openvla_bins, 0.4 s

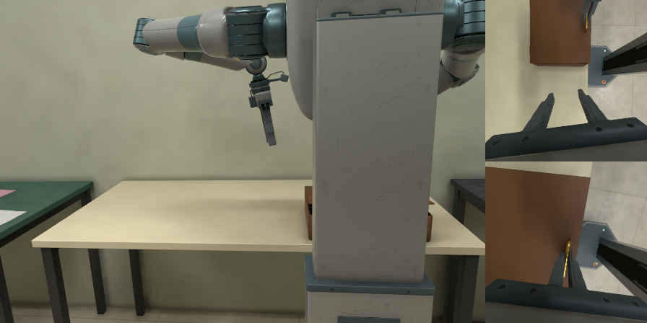R 403 106 1175, 4 98 20, -12 21 -97, 10. L 97 -72 1257, 21 96 20, 4 20 -98, 61. Base. Camera 535, -4 -97 -23

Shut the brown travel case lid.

128 129 128 128 128 128 16 128 128 128 128 128 128 141 128 128 128
